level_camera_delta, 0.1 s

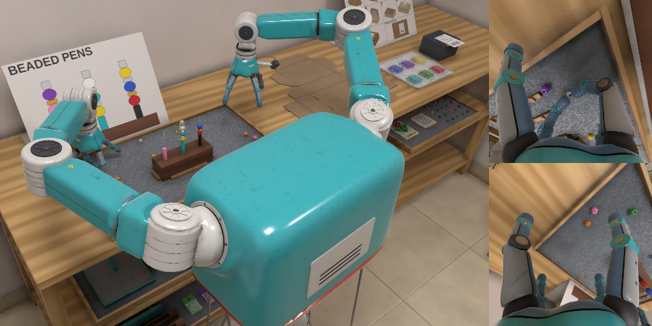R 41 783 1255, 1 100 0, -77 1 -64, 126, tips 0 -73 123, 73 0 123, 0 72 123, -73 0 123. L -372 884 1006, 0 100 0, -77 0 63, 8, tips 0 11 111, 83 0 118, 0 -10 111, -87 0 116. Base. Camera 930, 4 65 76, 100 -6 0

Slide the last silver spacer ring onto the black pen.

R500500500t500501500i500500500m500500500r500500500 L528458507500512500492t500497498i499500500m500504497r498500498 B500500500
